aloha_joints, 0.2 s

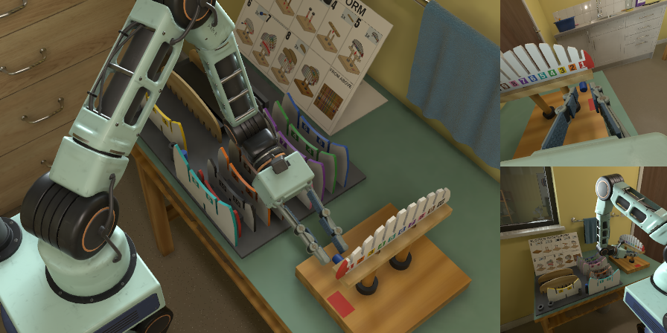R joints -22 51 -12 121 -68 64 -12, 400 -183 159, -2 -94 -35, -100 2 0, 30. Torso joints 379. Base. Camera -65 -584 1195, 36 49 -80, 80 -60 -1
[-0.392, 0.895, -0.202, 2.112, -1.190, 1.116, -0.209, 0.21, 0.379, 0.000, 0.000, 0.000]

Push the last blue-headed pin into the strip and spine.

[-0.416, 0.894, -0.180, 2.099, -1.151, 1.144, -0.218, 0.21, 0.379, 0.000, 0.000, 0.000]
